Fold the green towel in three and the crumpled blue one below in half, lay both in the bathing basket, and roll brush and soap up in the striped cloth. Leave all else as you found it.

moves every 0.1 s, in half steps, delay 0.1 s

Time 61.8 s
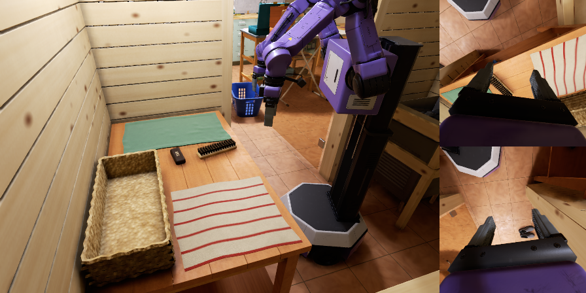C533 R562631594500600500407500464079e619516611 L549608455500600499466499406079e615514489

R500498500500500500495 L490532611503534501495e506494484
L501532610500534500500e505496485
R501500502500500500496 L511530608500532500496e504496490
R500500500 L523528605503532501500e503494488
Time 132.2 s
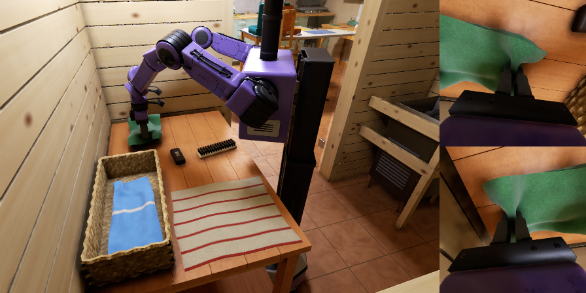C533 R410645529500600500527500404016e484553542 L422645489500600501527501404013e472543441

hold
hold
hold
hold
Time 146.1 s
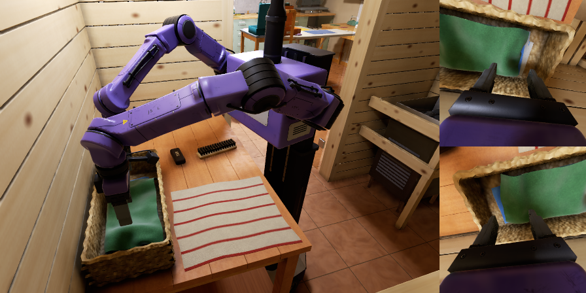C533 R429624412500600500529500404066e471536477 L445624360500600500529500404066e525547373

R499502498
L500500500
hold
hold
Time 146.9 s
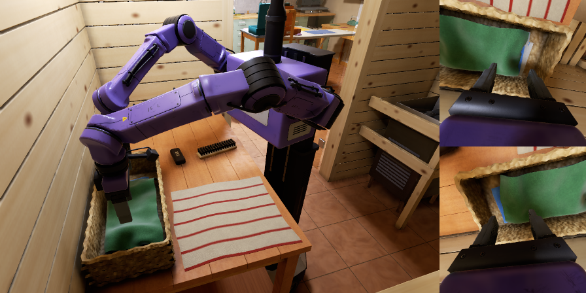C533 R430624411500600500529500404066e472536477 L446624360501600500529500404066e526546373

R509492505 B454499512
B445499514
B440499514
B440499514
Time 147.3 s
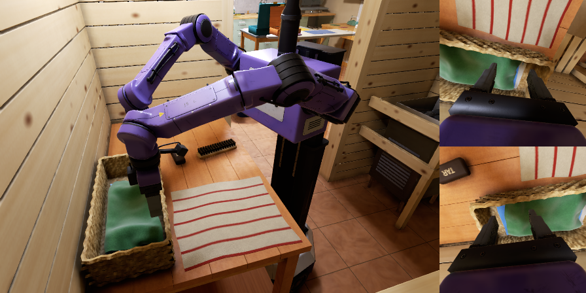C533 R448624417500600500532500405066e487536484 L466624366500600500532500405066e545547382

B444499514
B451499512
B462500509
B476500505
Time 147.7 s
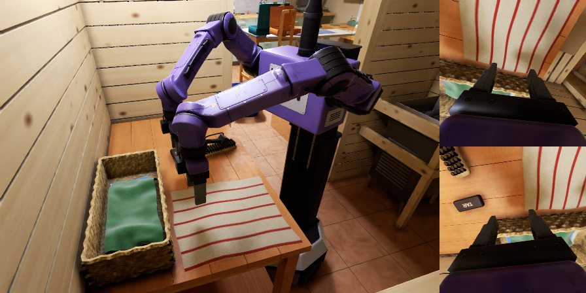C533 R472623426500600500536500407066e508536494 L491623376500600500536500407066e569546395

B490500503
hold
hold
hold
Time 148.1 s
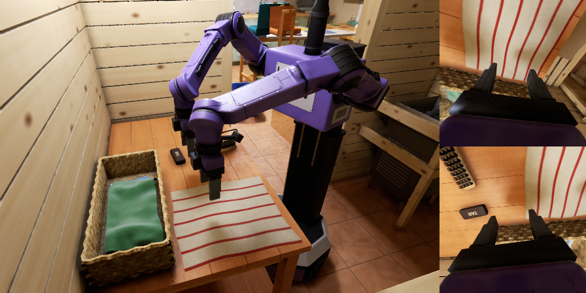C533 R477624428500600500537500407066e513536496 L497624378500600500537500407066e576546398

hold
hold
hold
hold
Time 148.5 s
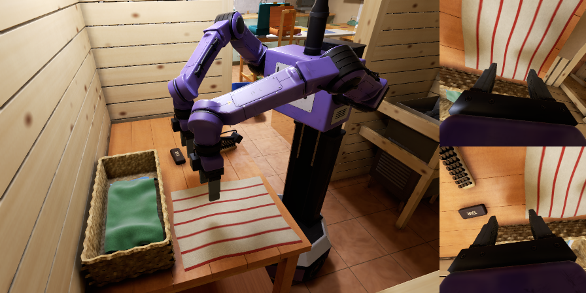C533 R477624428500600500537500407066e513536496 L497624378500600500537500407066e575546398

hold
hold
hold
R492500517500520500500 L506500545500498500500
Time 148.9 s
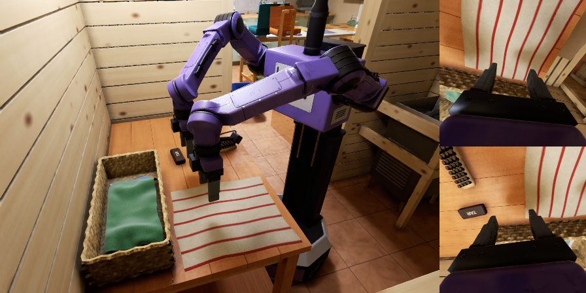C533 R477624428500600500537500407066e513536496 L497624378500600500537500407066e575546398

R483502531500540500500 L510502589
R479500544500552500500 L513502618500496500500
R481500547500554500500 L515500622500496500503
R480500545500554500500 L515502622500496500500
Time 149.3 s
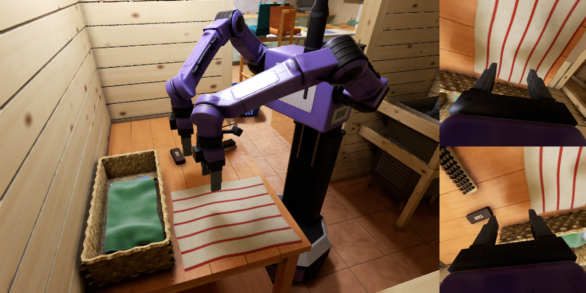C533 R475624432500600500518500402066e513534498 L498624391500600500538500408066e577540402

R479502542500554500503 L514504620500496500500e500466541
R478502540500554500500 L513504618502496499500
R479502544500554500500 L514502620502496499500
R479500544500552500500 L514502620502496499500
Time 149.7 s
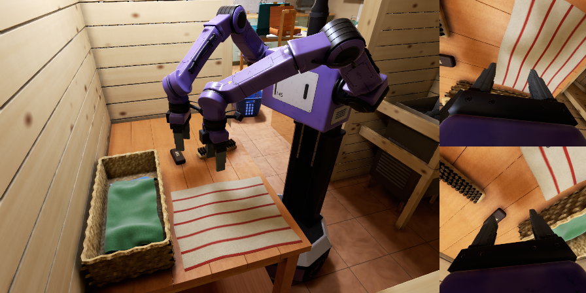C533 R471624441500600500482500402069e515530500 L501625414500600500541500409069e577533410

R479502544500552500500 L515502622500496500500
R479502544500552500500 L516502619500496500500
R479502542500554500500 L514502620502496499500
R479502544502554499500 L513502618502496499500
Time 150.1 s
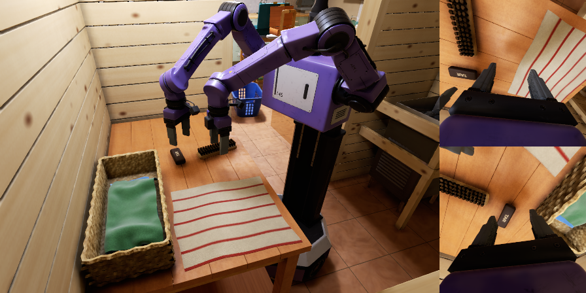C533 R467625449500600499449500414069e516528502 L504625437500600499544499410069e575528422

R480500539503550501500 L513504612502496499500e488496549
R488500527500534500500 L510504576e488510503
Le489526453
L502500504e488540425
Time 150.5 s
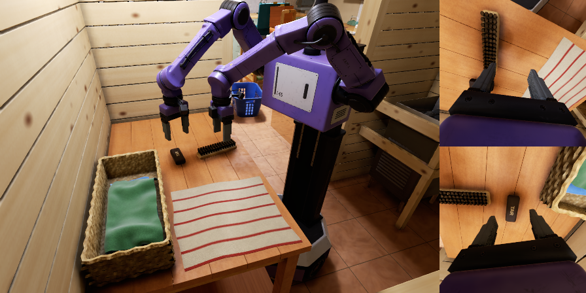C533 R463625456500600500424500435069e517526503 L506626458501600500546499411069e573528430

Le487550419
Le487558423
Le487566427
Le487574434
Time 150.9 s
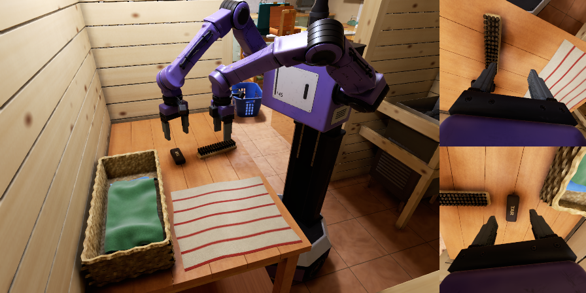C533 R463625456500600500423500436069e517526503 L507626458501600500546500411069e570536416

R497500508500508500500 L502500519500498500500e483564459
R490502522502528499500 L506502560500496500500e475534508
R484506533502542499500 L512508595e468508548
R482516540500544500500 L512520606498498501500e467502562
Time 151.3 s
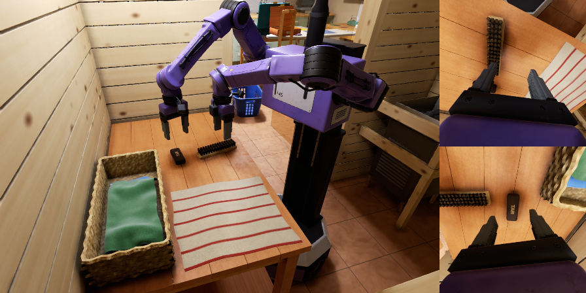C533 R462625458500600500419500441069e517526503 L507626462500600501547500412069e567547409

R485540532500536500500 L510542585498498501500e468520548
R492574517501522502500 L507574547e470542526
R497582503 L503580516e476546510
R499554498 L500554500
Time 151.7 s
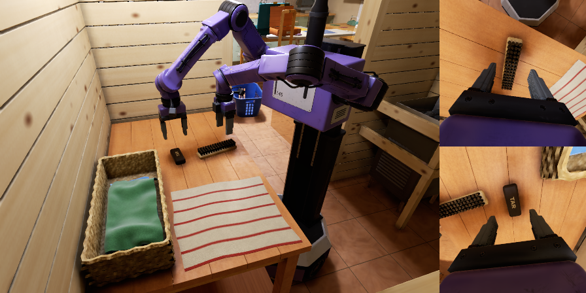C533 R460630464501600500408500461069e516529502 L509631478500600499548499412069e560551418

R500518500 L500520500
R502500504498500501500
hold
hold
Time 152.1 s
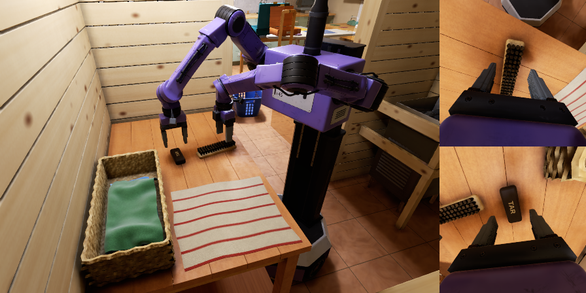C533 R459639464500600500407500463069e514531500 L509640479500600499548499412069e559555419

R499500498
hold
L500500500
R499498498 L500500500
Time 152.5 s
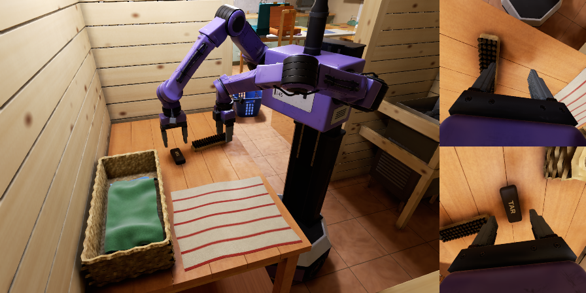C533 R459639464500600500407500463069e514531500 L509640479500600500548500412069e559555419

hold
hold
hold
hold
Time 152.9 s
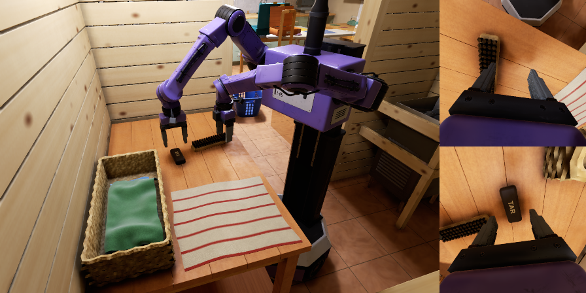C533 R459639464500600500407500463069e514531500 L509640479500600500548500412069e559555419

R503508501 L481506538
R503516501 L465516571
R501532502 L463532581e467542577
R499546503 L472546562
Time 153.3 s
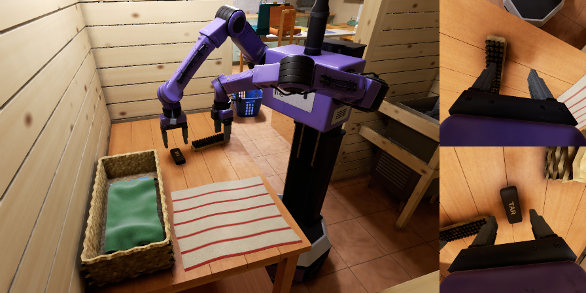C533 R460640463500600500407500463069e513532500 L506641484500600500548499412069e556557425

R500562500 L485562532e483552531
R501566497 L495566509e488558507
R502546499 L500548500e492546497
R502520499 L500522500
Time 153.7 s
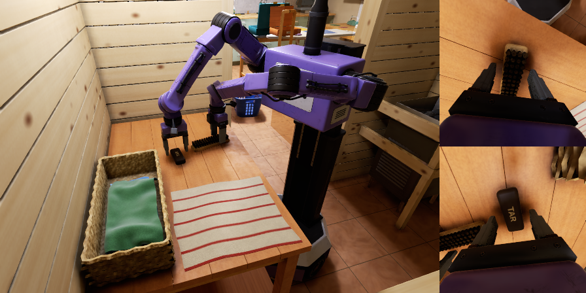C533 R459651464500600500407500463069e510538497 L502652492501600499548499412069e552567433

hold
R503500501500500500466 L500500500501500502466
hold
L499500498
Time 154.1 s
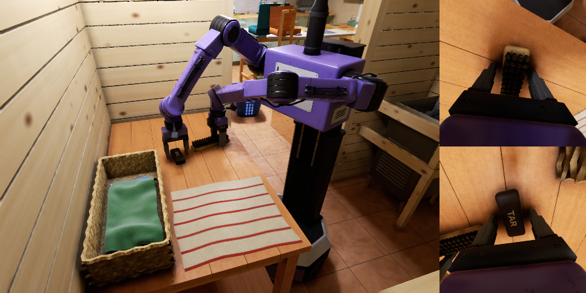C533 R460653464500600500407500463057e509539496 L502655493500600500548500412061e552569432

hold
hold
R500500500500500500490 L500500500500500500490
R500500500500500500490
R500500500500500500490
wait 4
R500462500 L500462500
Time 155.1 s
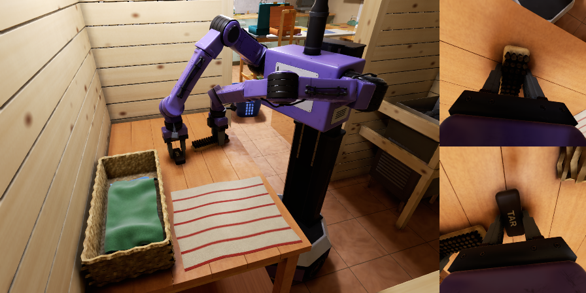C533 R460653464500600500407500463041e509539496 L502655492500600500548500412045e552569432

R501426502500498500500 L502426499
R507412506500488500500 L509412496500506500500e512454482
R517426515500476500500 L521428493499512498500e512466477
R524450525500460500500 L529452488499520498500e515474468
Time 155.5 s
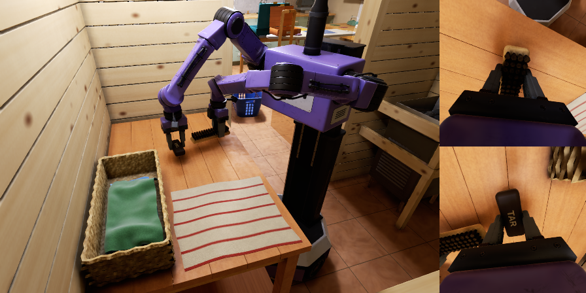C533 R460641464500600500409500458041e513533499 L503643492500600500546500411045e553563430

R529470533500446500500 L536470483499524498500e515478463
R533482538502438499500 L542480482500528500500e514484461
R536482539502438499500 L544482481500528500500
R536480539500438500500 L544482481500530500500
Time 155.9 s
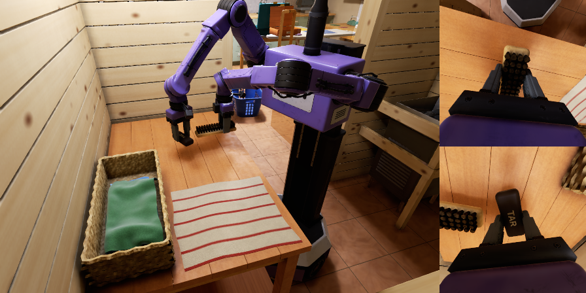C533 R466636471499600500429500429041e516525507 L510637489500600500531500405045e556559424

R536482539500438500500 L543484479499530498500
R536482539499438498500e501472558 L544484481499530498500
R535484537501438497500e501476558 L544484481499530498500e517494464
R535484542502436499500e502478560 L543484478498526501500e519496464
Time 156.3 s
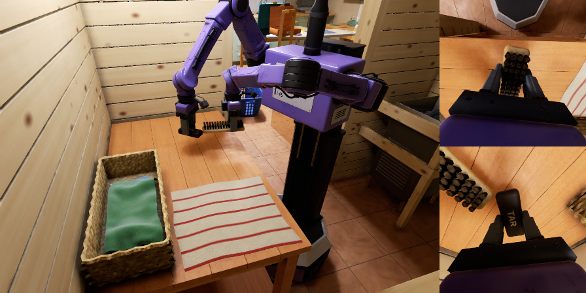C533 R472632477499600499462498407041e517519517 L518633486500600501509501400045e559556416

R536486543504436498500 L538486473498520501500
R527490532504456498500 L523490477498508501490
L507496486497496499490
L499500492496488500490
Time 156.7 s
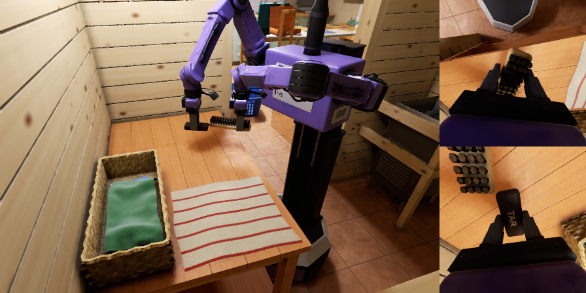C533 R478629483499600498493498400041e518515527 L525631483500600502491502400052e562556410

R501502508504494498500 L494502492496488500490
L497500493497488499490
L497500493
L497500493498486501500
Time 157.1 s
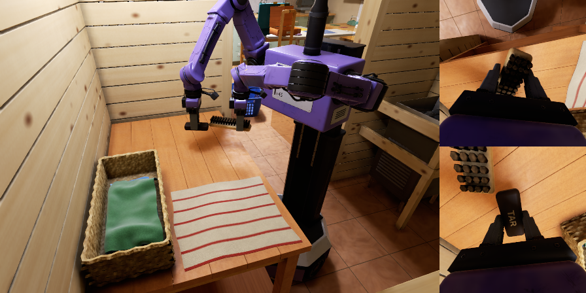C533 R478630483499600498495498400041e518515527 L525631483501600501490501400052e562556410

hold
hold
B501500501
B505500510
B513500525
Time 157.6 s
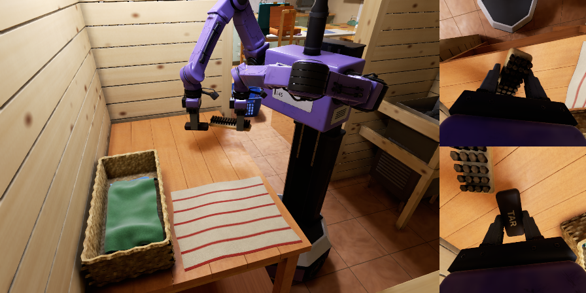C533 R478630483499600498495498400041e518515527 L525631483500600501491501400052e562556410

L495502487 B522501543
R497504499 B530501556
B534502563
B535502565
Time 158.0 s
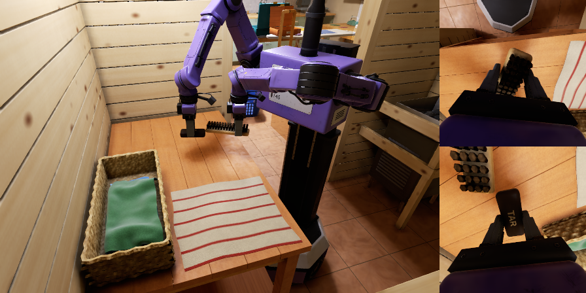C533 R474629464500600498506498400041e509515512 L522631470500600501502501400052e566556401

R503500507504496500500 B532502562
B527501551
B520501537
B511500520
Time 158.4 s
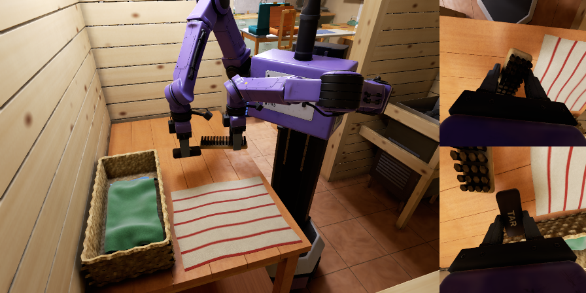C533 R473630431500600499524499403041e499515486 L518631446500600501520501402052e575556387

R499500513
R498498516
hold
hold
